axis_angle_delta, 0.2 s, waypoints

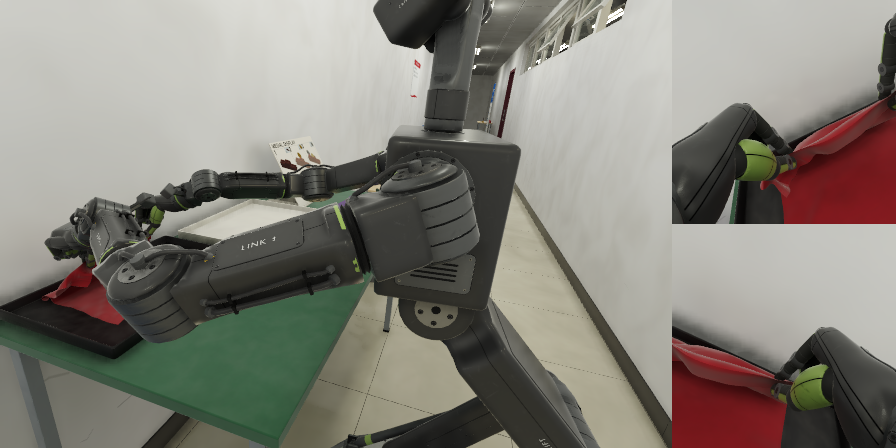R 720 -115 879, 37 21 -91, 93 -13 35, 0, tips 15 36 125, 16 52 126, 6 45 63, -10 43 56, -22 42 51. L 721 45 877, 29 -29 -91, -93 12 -34, 0, tips 15 -40 126, 16 -54 126, 7 -45 63, -10 -43 56, -22 -42 51. Base. Camera 71 618 1235, 18 -93 -33, -98 -21 6

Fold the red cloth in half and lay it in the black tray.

right position: -0.6 0.1 -0.6; rotation: 0.11 0.99 0.00 2.1; thumb: 0.1 1.6 -0.5; index: 0.2 -1.3 -0.5; middle: 0.0 -0.1 0.1; ring: 0.0 0.0 0.0; little: 0.1 -0.1 0.1
left position: -0.6 0.0 -0.7; rotation: 0.25 0.94 -0.22 2.3; thumb: 0.1 -1.7 -0.6; index: 0.3 1.8 -0.7; middle: 0.0 0.1 0.0; ring: -0.1 0.0 0.0; little: 0.0 0.0 0.0
base: 0.0 0.0 0.0
